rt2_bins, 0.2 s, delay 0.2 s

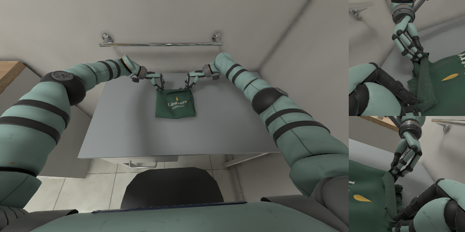R 602 -109 252, -31 35 -89, 45 87 19, 0, tips 13 32 106, 18 42 106, 4 41 107. L 603 38 252, -30 -35 -89, -45 87 -19, 0, tips 13 -31 105, 18 -43 106, 2 -40 106. Base. Head -3 52. Camera 139 -4 732, 50 -3 -86, -5 -100 1

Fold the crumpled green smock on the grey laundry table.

0 128 127 127 114 132 114 255 128 128 128 128 128 128 128 128 128 128 127 128 142 132 143 255 128 128 128 128 128 128 128 128 128 128 128 128 128 128
